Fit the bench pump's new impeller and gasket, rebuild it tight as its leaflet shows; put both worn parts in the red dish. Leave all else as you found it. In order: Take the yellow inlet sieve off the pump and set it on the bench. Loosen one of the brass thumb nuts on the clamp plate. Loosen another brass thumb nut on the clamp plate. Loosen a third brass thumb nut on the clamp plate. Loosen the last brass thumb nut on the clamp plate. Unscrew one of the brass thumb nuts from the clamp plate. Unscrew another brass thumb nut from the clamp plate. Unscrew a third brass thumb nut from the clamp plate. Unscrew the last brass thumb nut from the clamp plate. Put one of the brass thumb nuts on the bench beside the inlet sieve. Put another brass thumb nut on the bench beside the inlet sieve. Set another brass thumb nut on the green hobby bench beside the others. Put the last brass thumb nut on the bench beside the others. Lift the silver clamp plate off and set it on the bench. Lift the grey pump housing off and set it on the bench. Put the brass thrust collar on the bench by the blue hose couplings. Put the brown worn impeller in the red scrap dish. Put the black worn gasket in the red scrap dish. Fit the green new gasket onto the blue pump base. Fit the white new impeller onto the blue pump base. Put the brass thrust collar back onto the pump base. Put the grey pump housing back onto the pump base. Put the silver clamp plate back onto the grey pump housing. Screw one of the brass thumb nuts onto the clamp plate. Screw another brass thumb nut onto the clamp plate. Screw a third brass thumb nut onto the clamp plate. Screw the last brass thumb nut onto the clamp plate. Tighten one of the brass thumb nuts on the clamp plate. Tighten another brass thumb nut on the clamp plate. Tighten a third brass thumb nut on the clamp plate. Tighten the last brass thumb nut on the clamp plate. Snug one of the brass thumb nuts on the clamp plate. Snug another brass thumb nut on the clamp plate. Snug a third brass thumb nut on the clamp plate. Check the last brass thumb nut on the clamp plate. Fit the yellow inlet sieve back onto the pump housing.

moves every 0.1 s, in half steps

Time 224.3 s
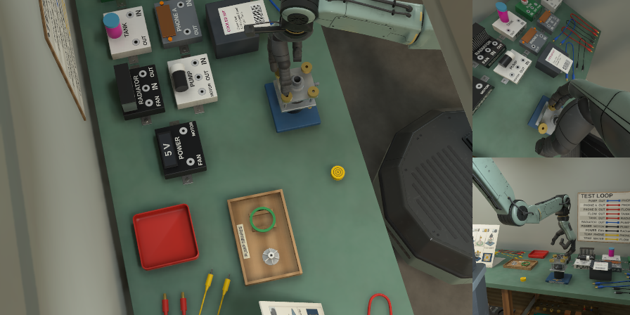C570 R523854426502584446498554584080t519506649i530606650m508606650r487548580e613794421

R486500502500572500500
R487500507500574500500
R487500507500574500500
R489500507500574500500
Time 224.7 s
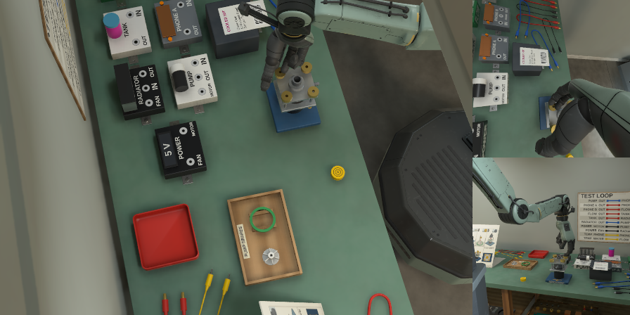C570 R519854428472584454544554572080t519506649i530606650m508606650r487548580e611793420

R491500509500574500500
R491500511500574500500
R490498513500576500500
R494500515500576500500
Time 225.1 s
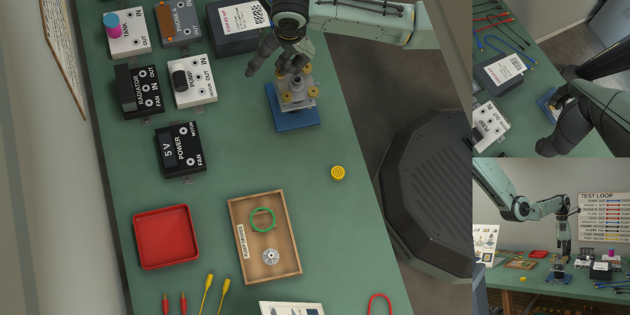C570 R516854431450584477576555536080t519506649i530606650m508606650r487548580e609791420

R496500516500574500500
R499506510500552500500
R500514504
R502514496500480500500
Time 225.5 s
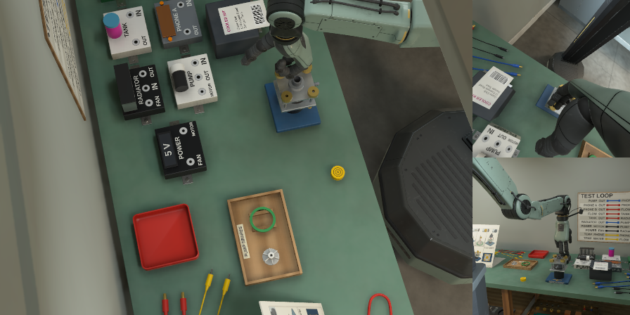C570 R515854434446584493583554511079t519506649i530604650m508606650r487548580e606789420

R501512488500444500500
R502512484500426500500i501503500
R504512484498422500500i501504500
R506510487498422500500i501505500
